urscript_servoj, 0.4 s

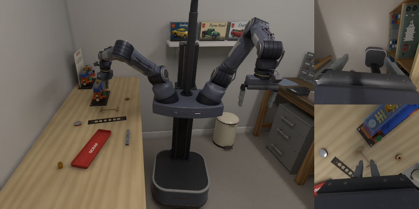R joints 22 44 -109 113 62 66 -31, 24 -572 170, -7 -13 -99, -91 41 1, 20. L joints -7 23 0 77 -20 83 10, 495 237 321, 0 0 -100, 0 -100 0, 110. Torso joints 572. Base. Camera 1243 -130 697, -88 -6 -47, -7 100 1
servoj([0.3790, 0.7717, -1.8958, 1.9750, 1.0771, 1.1480, -0.5434]) # right
rq_move(208) # right
servoj([-0.1306, 0.3931, -0.0043, 1.3521, -0.3487, 1.4500, 0.1785]) # left
rq_move(0) # left
set_torso([0.572])
set_base([0.000, 0.000, 0.0000])

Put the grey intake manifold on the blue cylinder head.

servoj([0.0427, 0.9027, -1.9719, 2.1457, 1.0965, 1.1367, -0.5248]) # right
servoj([-0.1304, 0.3920, -0.0041, 1.3524, -0.3480, 1.4506, 0.1781]) # left
